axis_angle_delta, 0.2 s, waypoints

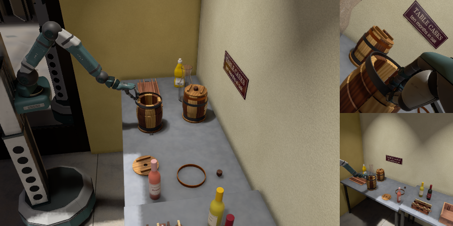R 639 -209 219, 35 -12 -93, 86 -36 37, 0, tips 15 41 124, 25 53 126, 6 53 125. Base. Camera 306 -1668 1169, 29 76 -58, 93 -36 1

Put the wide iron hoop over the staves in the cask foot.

position: 0.1 0.2 1.0; rotation: -0.33 -0.46 0.83 0.2; thumb: 0.3 2.6 -1.3; index: -0.4 -1.4 -0.6; middle: -0.2 -1.9 -1.3
base: 0.0 0.0 0.0
